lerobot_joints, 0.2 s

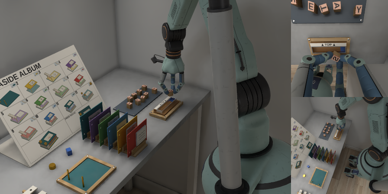R joints 30 16 121 8 35 81, 330 -203 80, 0 0 -100, -46 -89 0, 14, tips 0 -28 146, 7 5 147, -8 5 147. Torso joints 242. Base. Camera -342 894 779, 52 -70 -49, -81 -58 -2
{"j1.pos": 30.2, "j2.pos": 15.6, "j3.pos": 121.1, "j4.pos": 7.8, "j5.pos": 35.4, "j6.pos": 81.2, "grip.pos": 10, "thumb_x.pos": 0.0, "thumb_y.pos": -27.6, "thumb_z.pos": 146.3, "index_x.pos": 7.1, "index_y.pos": 4.8, "index_z.pos": 147.0, "middle_x.pos": -7.6, "middle_y.pos": 5.1, "middle_z.pos": 147.3, "t1.pos": 241.7, "forward.pos": 0.0, "left.pos": 0.0, "turn_left.pos": 0.0}

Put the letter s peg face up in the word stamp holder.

{"j1.pos": 25.8, "j2.pos": 13.5, "j3.pos": 124.8, "j4.pos": 7.0, "j5.pos": 33.5, "j6.pos": 111.6, "grip.pos": 0, "thumb_x.pos": 0.0, "thumb_y.pos": -23.2, "thumb_z.pos": 144.8, "index_x.pos": 5.2, "index_y.pos": 2.0, "index_z.pos": 145.3, "middle_x.pos": -6.4, "middle_y.pos": 2.4, "middle_z.pos": 146.3, "t1.pos": 241.7, "forward.pos": -0.2, "left.pos": 0.0, "turn_left.pos": 0.0}
